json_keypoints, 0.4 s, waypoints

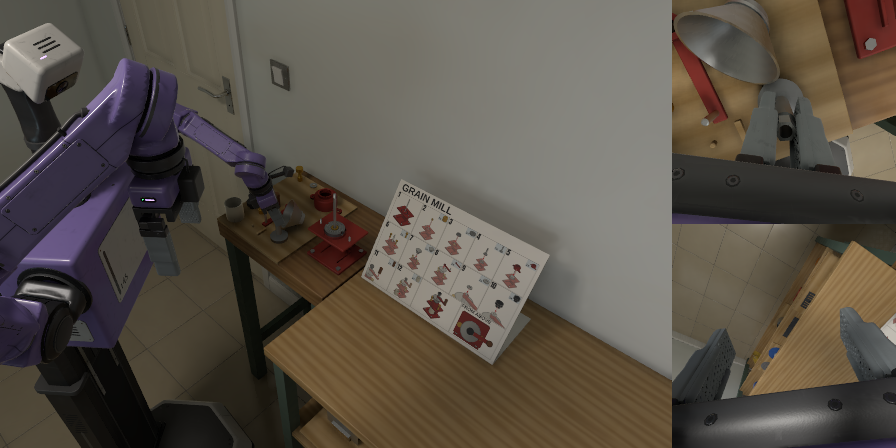R 354 -233 601, 0 0 -100, 0 100 0, 94. L 349 417 86, 27 10 -96, 35 -94 0, 17. Base. Camera 606 -742 1085, -6 75 -66, 100 7 -1
{"right": {"points": [353.3, -233.2, 721.0, 353.7, -290.1, 600.9, 353.4, -176.1, 601.0]}, "left": {"points": [316.8, 405.0, 200.5, 355.4, 400.0, 85.5, 342.4, 434.8, 85.6]}, "base": [0.0, 0.0, 0.000]}

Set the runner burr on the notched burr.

{"right": {"points": [353.9, -232.9, 720.6, 354.4, -289.7, 600.6, 354.0, -175.7, 600.7]}, "left": {"points": [320.1, 399.7, 265.1, 358.2, 399.1, 150.4, 347.9, 425.9, 150.5]}, "base": [0.3, 0.0, 0.000]}
